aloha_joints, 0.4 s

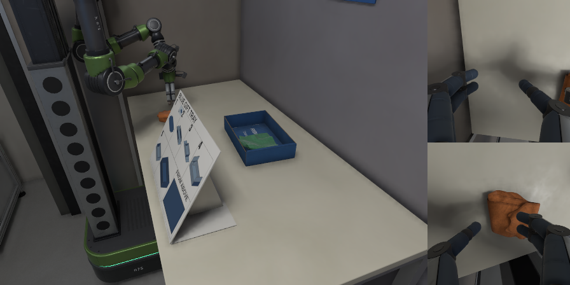R joints -44 -8 105 19 -71 142, 326 47 89, -3 -13 -99, -18 -97 14, 57, tips 0 -38 145, 12 36 147, -12 37 146. L joints 8 -22 128 30 -100 73, 370 227 162, 31 18 -93, -14 -96 -23, 66, tips 0 42 146, 12 -41 146, -12 -41 147. Torso joints 748. Base. Camera 156 -1223 625, 24 81 -53, 95 -30 -4
[0.144, -0.388, 2.241, 0.525, -1.741, 1.272, 0.52, 0.000, 0.042, 0.146, 0.012, -0.041, 0.146, -0.012, -0.041, 0.147, -0.763, -0.138, 1.838, 0.336, -1.247, 2.483, 0.45, 0.000, -0.038, 0.145, 0.012, 0.036, 0.147, -0.012, 0.037, 0.146, 0.748, 0.000, 0.000, 0.000]

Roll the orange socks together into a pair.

[0.143, -0.388, 2.242, 0.525, -1.741, 1.273, 0.53, 0.000, 0.042, 0.146, 0.012, -0.041, 0.146, -0.012, -0.041, 0.146, -0.772, -0.137, 1.820, 0.335, -1.227, 2.486, 0.46, 0.000, -0.038, 0.145, 0.012, 0.037, 0.147, -0.012, 0.037, 0.146, 0.748, 0.000, 0.000, 0.000]
